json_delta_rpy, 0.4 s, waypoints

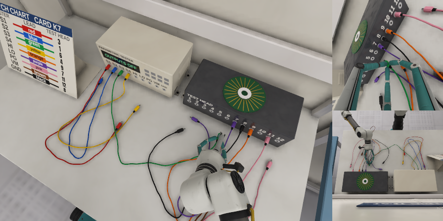R 668 -355 56, 78 -3 -62, -62 2 -78, 8, tips 0 -8 199, 11 5 199, -10 5 199. Base. Camera 386 -288 724, 40 21 -89, 47 -88 0

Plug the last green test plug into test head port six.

{"arm": {"position": {"x": 22.3, "y": 0.2, "z": 3.8}, "grip": 0.00, "thumb": {"thumb_x": 0.0, "thumb_y": 5.0, "thumb_z": -2.0}, "index": {"index_x": -18.5, "index_y": -5.5, "index_z": -7.0}, "middle": {"middle_x": 18.5, "middle_y": -5.0, "middle_z": -7.0}}, "base": {"forward": 0.1, "left": 0.4, "turn_left": 0.0}}
